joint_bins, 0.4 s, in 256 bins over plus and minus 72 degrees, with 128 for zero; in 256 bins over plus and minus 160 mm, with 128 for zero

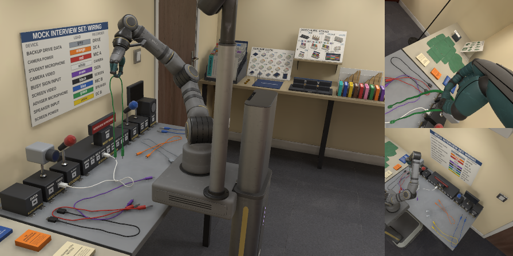R joints 60 59 126 74 149 -103 136, 387 41 473, 3 0 -100, -3 100 0, 0, tips 15 32 91, 16 43 92, 5 38 53. Torso joints 580. Base. Camera -336 1226 806, 31 -88 -36, -94 -34 4

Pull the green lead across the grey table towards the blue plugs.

130 128 128 128 127 128 127 1 128 127 129 128 129 129 128 128 129 128 128 128 128
